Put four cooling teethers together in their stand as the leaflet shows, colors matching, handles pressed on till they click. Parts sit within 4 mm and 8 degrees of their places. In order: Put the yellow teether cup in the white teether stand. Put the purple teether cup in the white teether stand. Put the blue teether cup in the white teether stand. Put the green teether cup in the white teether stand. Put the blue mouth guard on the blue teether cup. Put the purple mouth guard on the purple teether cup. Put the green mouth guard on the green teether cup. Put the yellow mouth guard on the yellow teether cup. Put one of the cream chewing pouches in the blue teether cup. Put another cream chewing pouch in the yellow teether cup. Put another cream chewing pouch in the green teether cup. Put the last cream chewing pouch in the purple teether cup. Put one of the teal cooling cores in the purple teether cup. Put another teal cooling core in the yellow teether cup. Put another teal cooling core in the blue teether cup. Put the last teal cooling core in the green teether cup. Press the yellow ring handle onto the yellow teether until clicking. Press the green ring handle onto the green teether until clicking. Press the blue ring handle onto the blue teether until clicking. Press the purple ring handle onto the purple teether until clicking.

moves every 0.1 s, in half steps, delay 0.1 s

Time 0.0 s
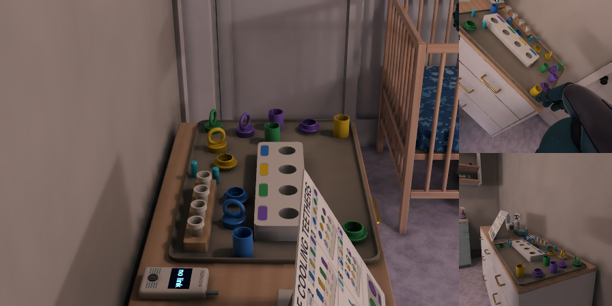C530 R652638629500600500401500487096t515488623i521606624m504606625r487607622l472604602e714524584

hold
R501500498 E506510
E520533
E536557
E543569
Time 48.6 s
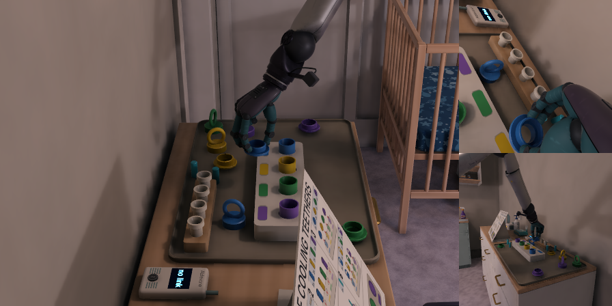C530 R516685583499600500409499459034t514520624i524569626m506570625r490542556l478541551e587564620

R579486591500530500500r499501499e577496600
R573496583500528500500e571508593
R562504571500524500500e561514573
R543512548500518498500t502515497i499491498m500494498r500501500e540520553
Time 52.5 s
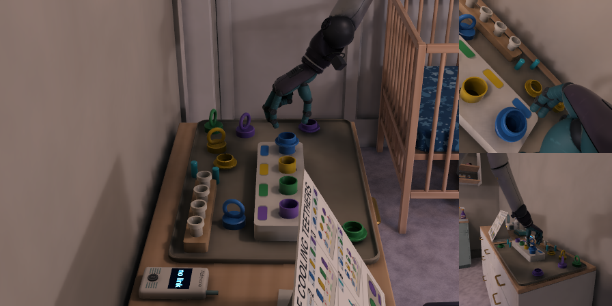C530 R536685611499600498401498483057t515510624i524583625m507583625r490540562l478540556e612567651

R552508618r500500502
R551522616r500500502l500500501
R551534612502502500500
R546544599
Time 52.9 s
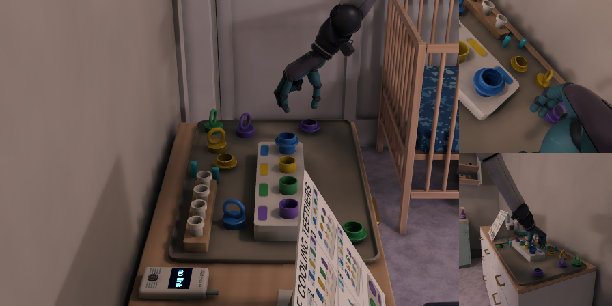C530 R545686632500600499401499483056t515511625i524583625m507583625r490540565l478539559e624565657

R538548580
R525546552502500500500
R515540530
R508526510
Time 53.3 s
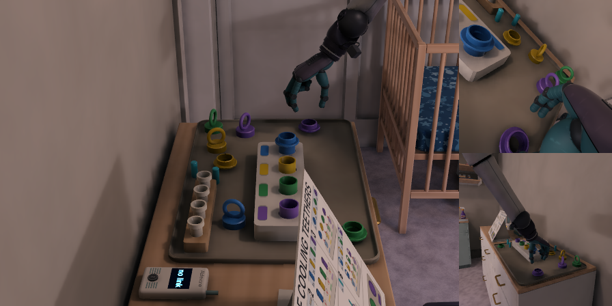C530 R551694647500600500401500484056t515511625i524583625m507583625r490540566l478539559e631573663

hold
hold
hold
hold
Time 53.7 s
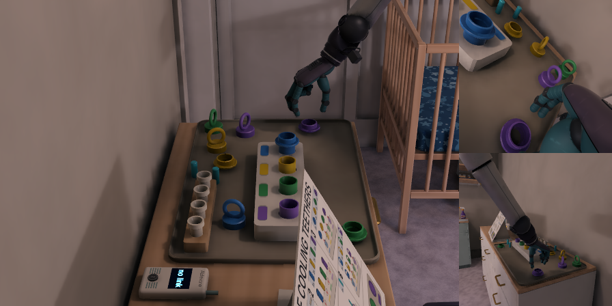C530 R552698649500600500401500484056t515511625i524583625m507583625r490540566l478539559e632576665

hold
hold
R501498496
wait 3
R502508498
R502518500
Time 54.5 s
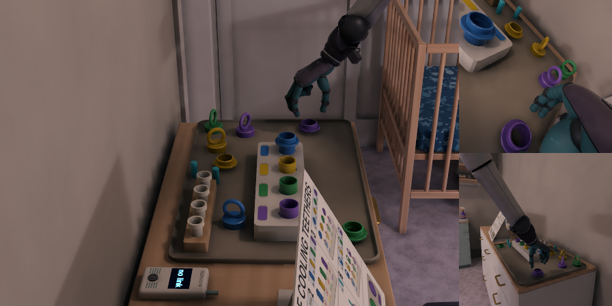C530 R552698648500600500401500484056t515511625i524583625m507583625r490540566l478539559e632576665

R500528500
R500534500
R502532500
R503528497
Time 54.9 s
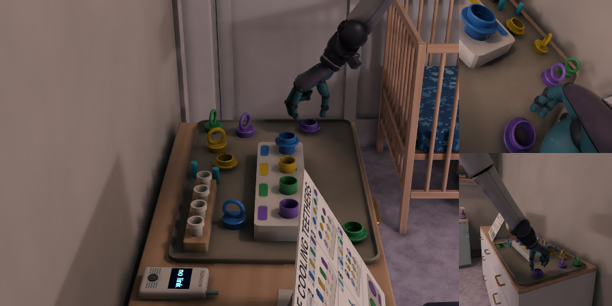C530 R552702649500600500401500484056t515511625i524583625m507583625r490540566l478539559e631581666

R502518498500500500500
R502510498t500505500i500495500m500495500
R502504500
R502502498i500495500m500495500
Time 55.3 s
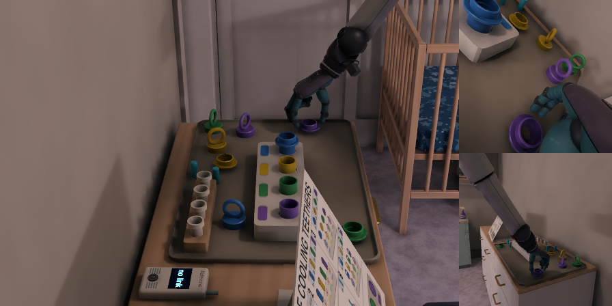C530 R552706648500600500401500484055t515512625i524582625m507582625r490540566l478539559e631585667

Rt500504500i500495500m500495500
R502500498t500504500i500495500m500495500
Rt500504500i500495500m500495500
Rt500504500i500496500m500495500
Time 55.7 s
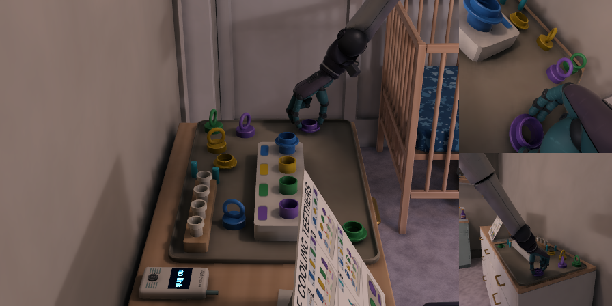C530 R552707648500600500401500484042t515518625i524575625m507575625r490540566l478539559e631585667

Rt500505500i500496500m500495500
Rt500499500i500496500m499500500
Rt500504499i499499500m500498499
Rt501513497i499496499m500495498r500500498l501500499
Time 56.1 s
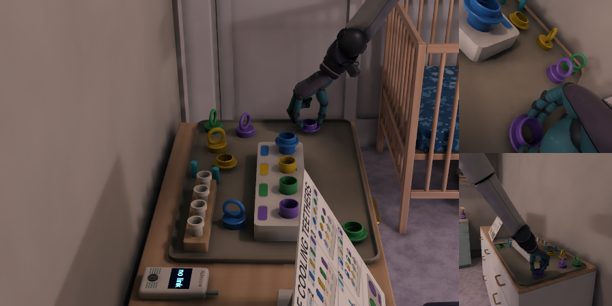C530 R552707648500600500401500484038t515518625i524571625m506572625r490540566l478539559e631585667

Rt502521495i499493498m500491497r500500497l501501497
R502496498t501516497i499494499m500493498
R502484498i499493499m500492498r500500497
R501468496r500500497l501500498
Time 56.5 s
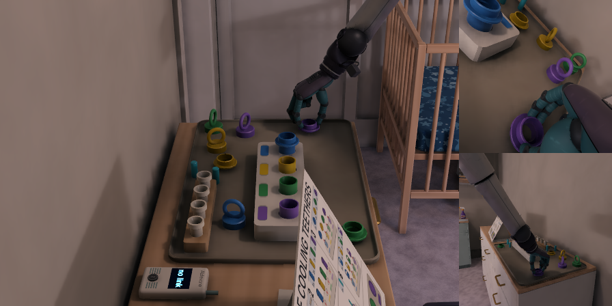C530 R552707648500600500401500484035t515521624i524571625m506571625r490540563l479540556e631585667

R499446486l500500498
R496428472r500500497l500500498
R490420445
R487422419r500501497l500501498
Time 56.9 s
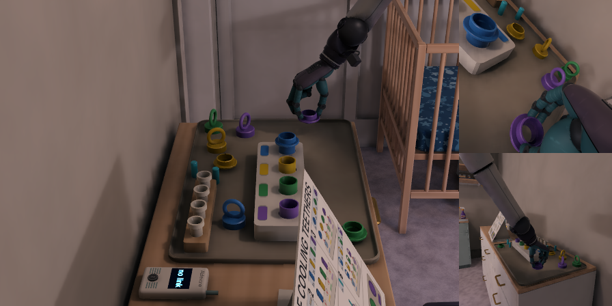C530 R551697646500600500401500484035t515521624i524571625m507571625r490540560l479540554e631577665

R482432396e466436458
R479442384t501516497m499491498r500501498l500501498e461450459
R478454378t501515497m499492498r500501498l500501498e452464459
R477464374t501517496i499492498m499491497e446474458
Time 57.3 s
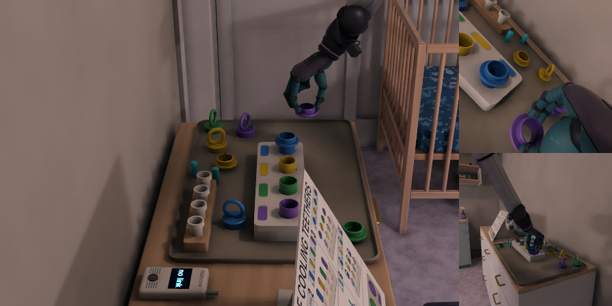C530 R547686628500600500401500484035t515521624i524571625m506571625r490541557l478541552e626566658

R477472372t501519496i499491498m500490497r500501499e439484456
R477476372t501517496i499492498m500491497r500502499e435490453
R477482372t501515497i499493499m500492498e430494450
R476486370e427500446
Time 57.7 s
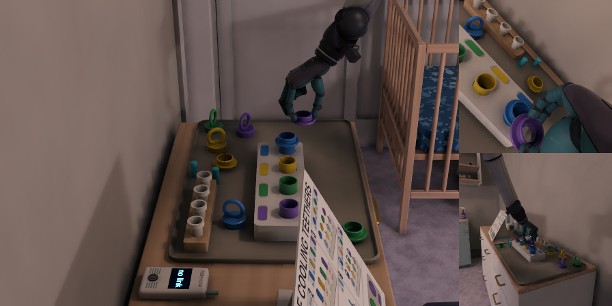C530 R543681609500600500401500484034t515521624i524570625m506571625r490542556l478542551e616562650

R476490370e424506443
R476492370e425510436
R476496370e424514432
R476498370e425518428
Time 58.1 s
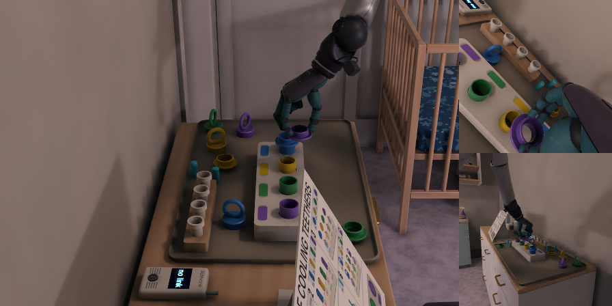C530 R538679583500600500401500484035t515521624i523571626m506571625r490543556l478542551e602563640

R476500370e428522423
R477502372e431524419
R477508372e434530414
R477510374e438534413
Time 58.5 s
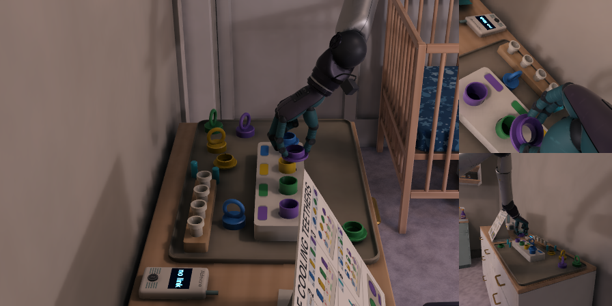C530 R534680560500600500401500484035t515521624i523571626m506571625r490543556l478542551e590566627

R480514386e447536417
R483516401e456536428
R488520427
R492518453
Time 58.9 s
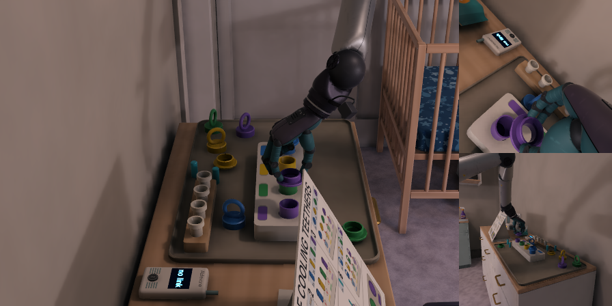C530 R530683540500600500401500484035t515521624i523571626m506571625r490543556l478542551e580572612

R497514476
hold
hold
hold
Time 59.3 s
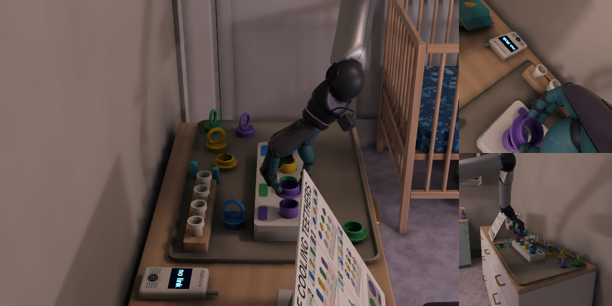C530 R529685536500600500401500484035t515521624i523571626m506571625r490543556l478542551e577576607

hold
Rt500515497i500493498m500492497
R503498503
R501498506
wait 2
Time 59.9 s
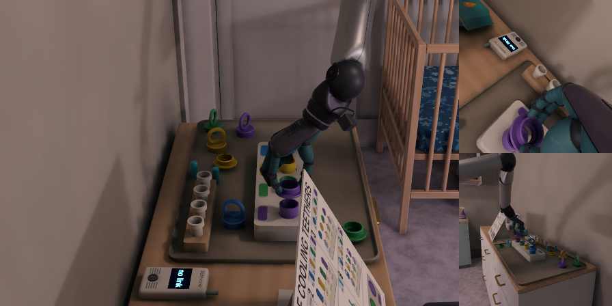C530 R529685536500600500401500484034t515521624i524570625m506571625r490543556l478542551e577576607

hold
R503510497513500505500
R505520493527500511500
R506526489529498510500
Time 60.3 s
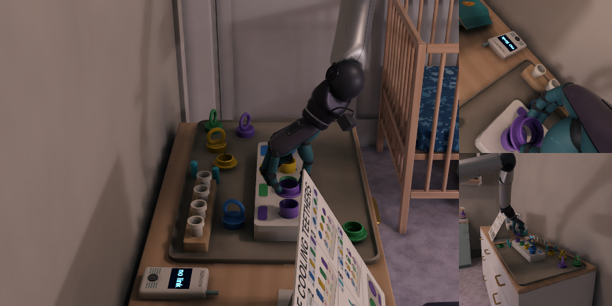C530 R529685536500600500401500484034t515521624i524570625m506571625r490543556l478542551e577576606

R504524491524498509500
R503518497515500505500t501515497
R504514499
R503508497
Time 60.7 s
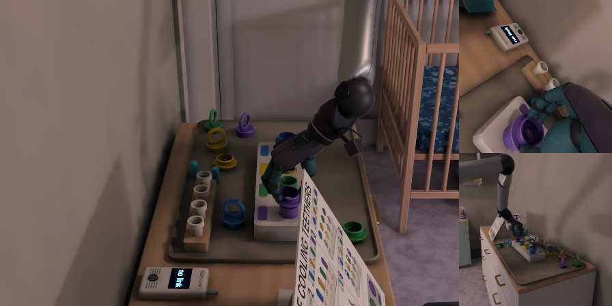C530 R529690535494598517402497483034t514521624i524570625m506571625r490543556l478542551e574578596

R503504497498500500500
R502500500489500498500
R501500506481500496500e503512544
R501502514472500496500
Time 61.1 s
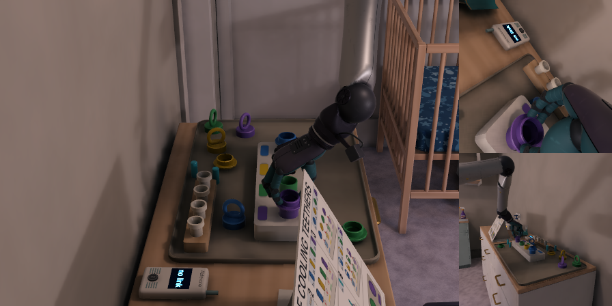C530 R529691534494598516402497483034t515521624i524570625m506571625r490543556l478542551e574579596

R499504516471500496500
R501504514477500497500
R500504508
hold
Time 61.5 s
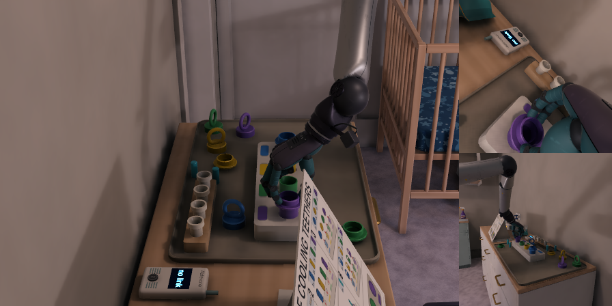C530 R529692536497600501401497484034t515521624i524570625m506571625r490543556l478542551e575582606

hold
hold
hold
R502498502t501508499i499497499m500496499
R502496502t499500500i500499500m500499500
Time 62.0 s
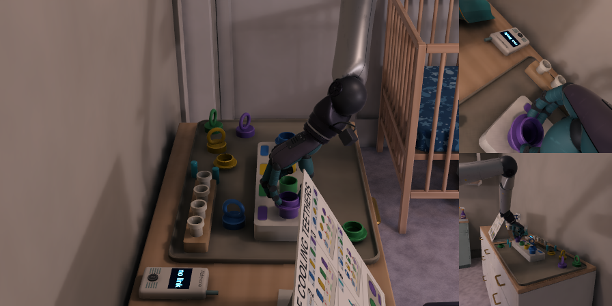C530 R529693536497600499401497484034t515521624i524570625m506571625r490543556l478542551e575582607

Rt500498500i500502500m500502500
R502494502t500496500i500504500m500504500
R502484502t500491500i500512500m500511500r500499502l500499501
R506470501t501492500m500510500r500496504l501497503
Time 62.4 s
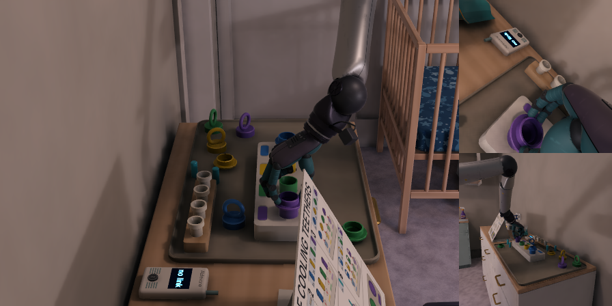C530 R529692536497600499401497484041t514517624i524573625m506574625r490543556l478542551e575582607

R520452496t501495500i500507500r500499505l500499504
R539444492m500502500r500499503l500499503e515456505
R572460483502500498500r500500506l500501504e510468498
R597490477l501499505e500490492
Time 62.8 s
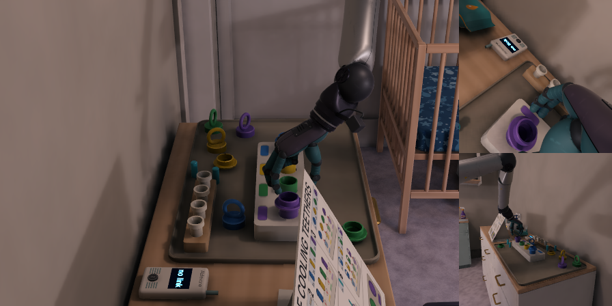C530 R532686535497600499401497484056t515511625i524582625m506583625r490541560l478540554e577576608

R613522474r500499505e488518482
R611544472502500498500e480540474
R597554475e476554472
R580558481500500498500e478558472
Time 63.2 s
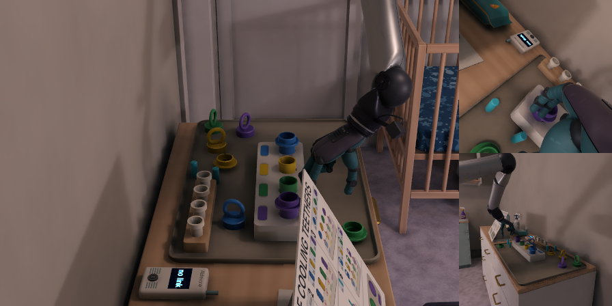C530 R551688530499600500401499484056t515511625i524582625m506583625r490540566l479539559e576578605

R557550488500500498500
R536540494
R518524498
hold
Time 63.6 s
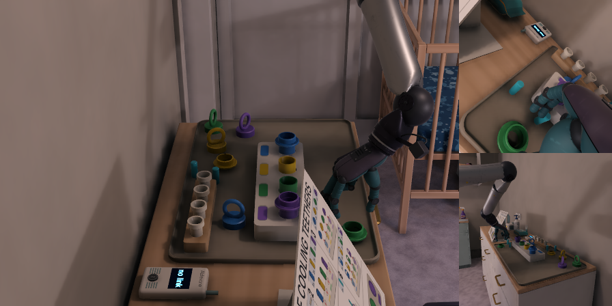C530 R561697528500600500401500484056t515511625i524582625m506583625r490540566l479539559e573587600

hold
hold
R500508502
R500518502500498498500
R502530502
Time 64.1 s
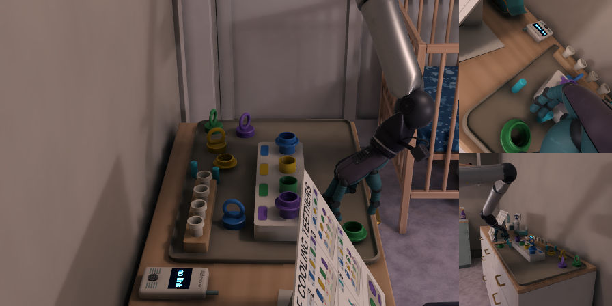C530 R561698528500600500401500484056t515511625i524582625m506583625r490540566l479539559e572588599

R502534502
R502532502
R502526502
R500518502e498524500
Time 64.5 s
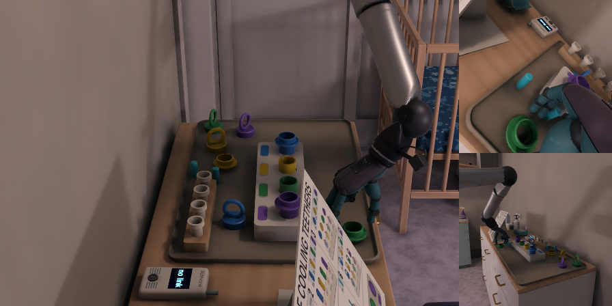C530 R561704528501600500401501483056t515511625i524582625m506583625r490540566l479539559e571592598

R502510502t500505500i500495500m500495500
R502506502
Rt500505500i500495500m500495500
Rt500504500i500495500m500495500
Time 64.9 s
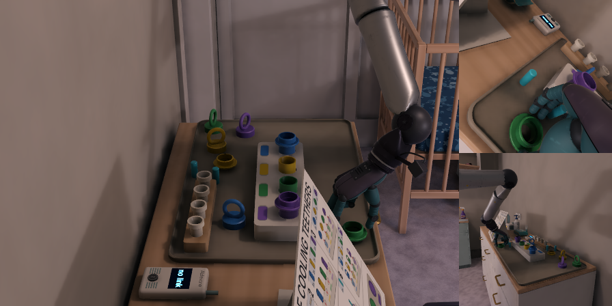C530 R561707528501600500401501483050t515514625i524579625m506579625r490540566l479539559e571595599

R500500502t500504500i500495500m500495500
Rt500504500i500495500m500495500
Rt500504500i500495500m500495500
R502498502t500499500i500496501m500500499
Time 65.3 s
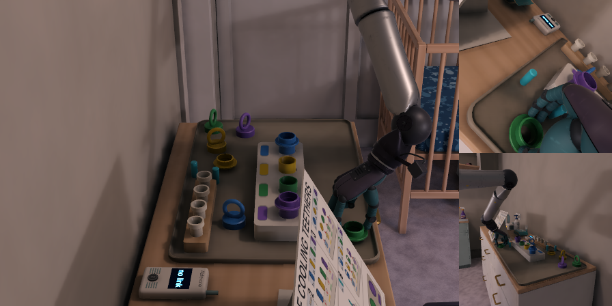C530 R561707528501600500401501483040t516518625i524572625m506574626r490540566l479539559e571596599

Rt500502499i499500500m500498499
Rt500510498i499497499m500495498r500501499l500500499
Rt501518497i499493498m500491498r500500497l501500497
Rt501516497
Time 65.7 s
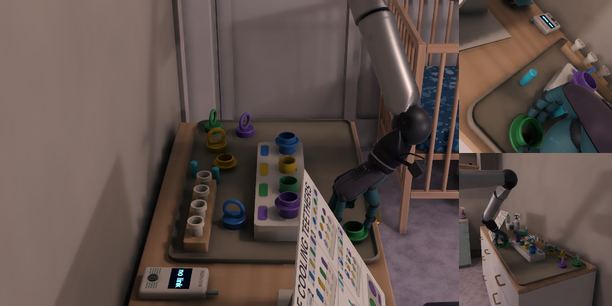C530 R561707528501600500401501483037t515520624i524571625m506572625r490540566l479539559e571595599

R502496502t501513498i499494499m500494499r500500497
R502486502t501514497i499494498m500494498r500500497l501500497
R500470502t501515497
R494450510t501517497i499491499m500492498r499500497
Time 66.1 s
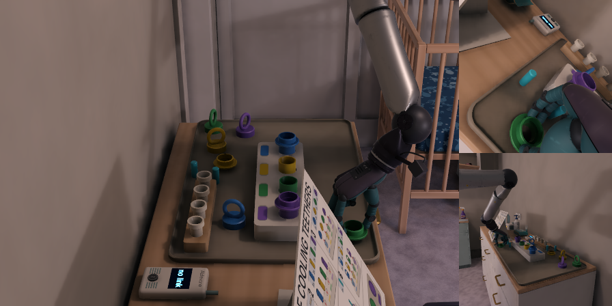C530 R561706528501600500401501483036t515520624i524571625m506571625r491540562l480539555e571595599

R484434520t501518496r499500497l500500498
R464426541i499491499e524426546
R445428559t502519496m499491498r500501497l500501498e533422560
R430436576e540428571
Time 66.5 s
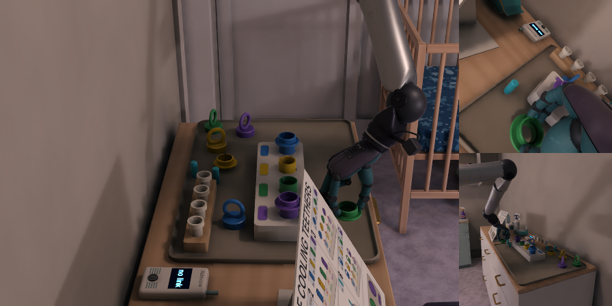C530 R557695532500600500401500483035t515520624i524570626m506571625r490540559l479539553e573585603

R422446584l500501499
R418454587t503520495m500491497r500501499l500501499
R417464587i499491497r500501499
R423476580t502521495i499490497l500501499e531468538
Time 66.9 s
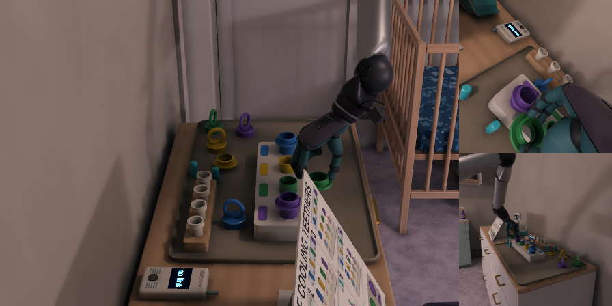C530 R543686546501600500401501483035t515520624i524570626m506571625r490541557l479541551e580572614

R433486570e521484530
R452500551t502523494m500490497r499502499l500501500
R471510535
R486512519500500502500i498490498
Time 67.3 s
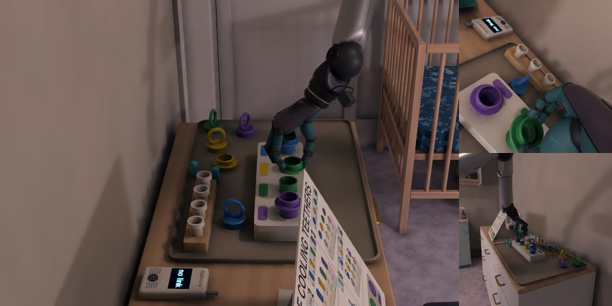C530 R532684557501600500402501483035t515520624i524570625m506571625r490542556l478542551e585568620

hold
hold
hold
hold
hold
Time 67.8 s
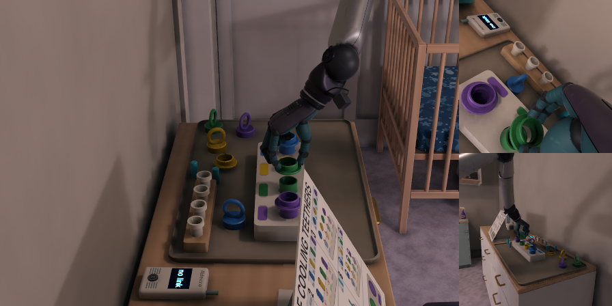C530 R530685559500600500402500483035t515520624i524570625m506571625r490543556l478542551e585569621

hold
R502500498
hold
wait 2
R506508499513500503500
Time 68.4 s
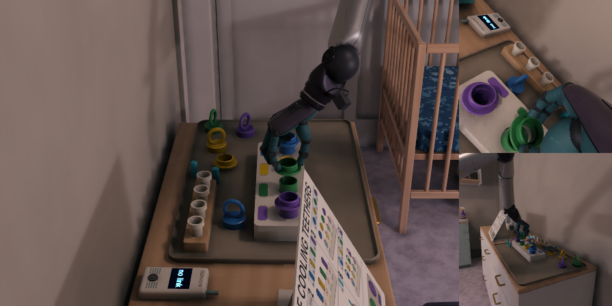C530 R530686559500600500402500483035t515520624i524570625m506571625r490543556l478542551e584570621

R507518494526500507500
R507524492528500508500
R505522493524500507500
R503518495515500505500
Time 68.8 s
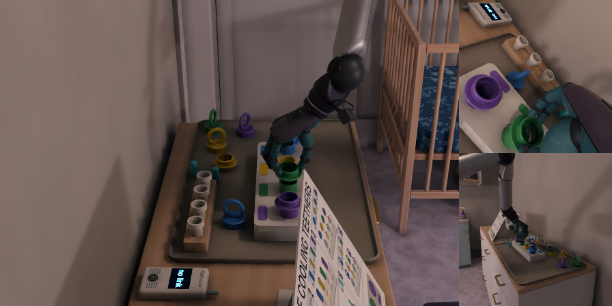C530 R531689558497599513402499483035t515520624i524570625m506571625r490543556l478542551e581571615

R503512497
R503508497
R503504497
R502502500491500498500
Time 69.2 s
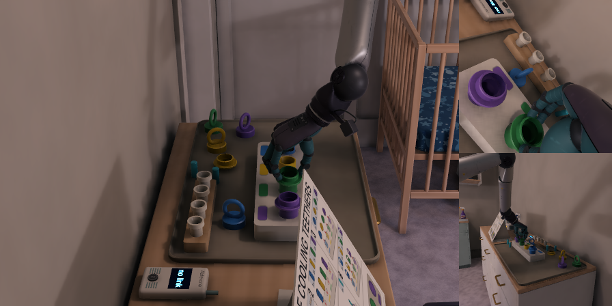C530 R531691558495598518402498483035t515520624i524570625m506571625r490543556l478542551e579573611

R501500506481500496500e512514545
R501502512472500496500
R501504516468500495500
R501506512477500497500
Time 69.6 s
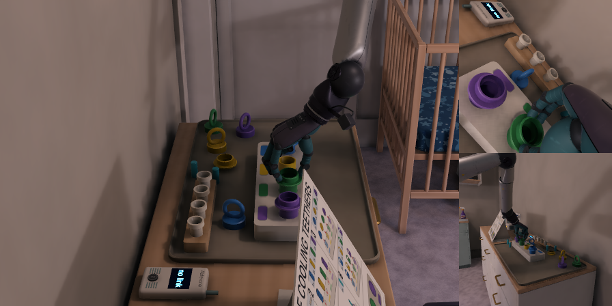C530 R531692558498600506401499483035t515520624i524570625m506571625r490543556l478542551e580575616

hold
hold
R502500500
hold
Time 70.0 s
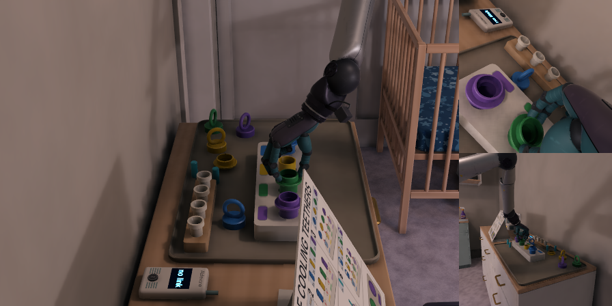C530 R530693559499600499401498483035t515520624i524570625m506571625r490543556l478542551e582577623

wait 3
Rt501512498i499495499m500495499
R502496502t499500500i500499500m500499500
Rt500498500i500502500m500502500
R500494502t500496500i500504500m500504500
